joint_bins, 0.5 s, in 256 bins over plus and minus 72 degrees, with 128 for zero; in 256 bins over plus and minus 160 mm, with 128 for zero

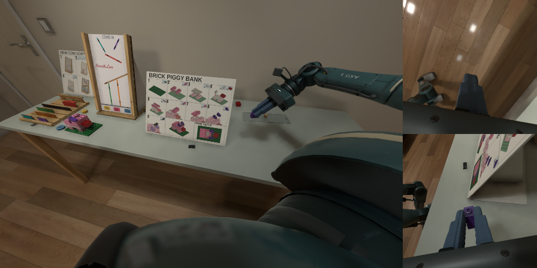R joints 46 99 -54 89 -37 73 -85, 386 -465 174, 30 66 -69, 91 -41 -1, 14. L joints 75 44 -49 61 -116 109 67, 566 413 163, 1 1 -100, 86 -51 0, 0. Torso joints 300. Base. Head -30 43. Camera 101 -42 483, 63 -37 -68, -50 -87 0

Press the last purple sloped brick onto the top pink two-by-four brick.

128 128 128 128 128 128 128 0 128 128 128 127 128 128 128 1 128 155 179 120 128 128
